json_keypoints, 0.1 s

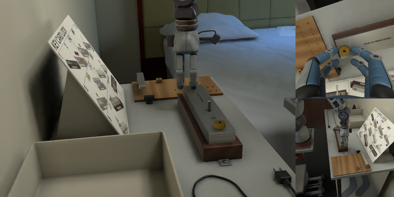R 676 -161 879, 0 0 -100, 22 98 0, 31, tips 18 -24 147, 18 24 146, -18 23 146, -18 -23 146. Camera 855 799 1205, -6 -93 -36, -99 9 -5
{"arm": {"points": [675.7, -161.7, 999.0, 670.4, -186.4, 878.9, 681.8, -136.4, 879.1], "thumb": [18.1, -23.6, 146.9], "index": [18.4, 23.7, 146.4], "middle": [-18.4, 23.4, 146.4], "ring": [-18.4, -23.4, 146.3]}}

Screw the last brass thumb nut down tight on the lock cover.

{"arm": {"points": [674.6, -152.6, 999.0, 683.3, -177.4, 879.1, 668.1, -128.1, 878.9], "thumb": [18.1, -24.2, 146.9], "index": [18.4, 24.4, 146.4], "middle": [-18.4, 23.6, 146.1], "ring": [-18.4, -23.5, 146.2]}}
